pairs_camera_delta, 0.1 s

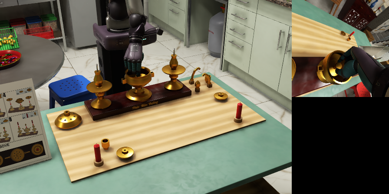R -33 -99 1495, 3 86 50, -15 50 -85, 12, tips 13 26 125, 18 62 127, 7 44 70, -10 42 62, -22 41 56. Base. Camera 809, -3 -86 -50

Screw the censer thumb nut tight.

position x=+0 y=+0 z=+0 rotation rx=+0.1 ry=+0.0 rz=+0.0 grip=-12 thumb thumb_x=+2 thumb_y=-2 thumb_z=-1 index index_x=-3 index_y=+2 index_z=-1 middle middle_x=+0 middle_y=+0 middle_z=+0 ring ring_x=+0 ring_y=+0 ring_z=-1 little little_x=+0 little_y=+0 little_z=+0 | base forward=+0 left=+0 turn_left=+0.0
